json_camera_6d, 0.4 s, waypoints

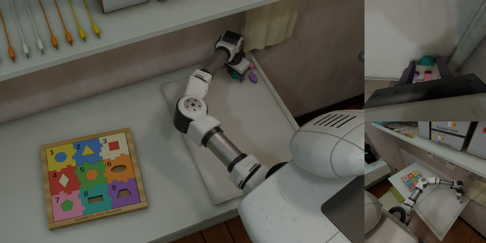R 201 -177 1818, 15 40 91, -72 -59 38, 52. Base. Camera 1426, 1 -56 -83
{"arm": {"position": [0.201, -0.177, 1.818], "rotation": [-0.679, 0.708, -0.193, -0.717, -0.585, 0.378], "gripper": 0.052}, "base": [0.000, 0.000, 0.000]}

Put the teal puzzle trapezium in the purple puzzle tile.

{"arm": {"position": [0.201, -0.177, 1.818], "rotation": [-0.679, 0.708, -0.193, -0.717, -0.585, 0.378], "gripper": 0.049}, "base": [0.000, 0.000, 0.000]}
